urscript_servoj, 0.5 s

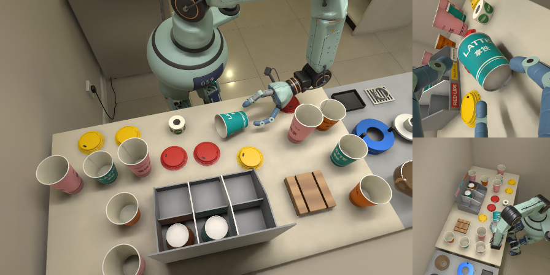R joints -31 52 110 -46 81 -5, 302 7 75, -20 -92 -34, 8 33 -94, 82, tips 0 -49 147, 42 25 147, -42 24 147. Torso joints 280. Base. Camera 637 -426 823, -39 28 -88, 58 82 0
servoj([-0.5398, 0.9043, 1.9201, -0.7973, 1.4169, -0.0915])
rq_move(108)
set_thumb([0.000, -0.049, 0.147])
set_index([0.042, 0.025, 0.147])
set_middle([-0.042, 0.024, 0.147])
set_torso([0.280])
set_base([0.000, 0.000, 0.0000])

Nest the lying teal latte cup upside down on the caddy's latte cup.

servoj([-0.5650, 0.9533, 1.9094, -0.8280, 1.4454, -0.0717])
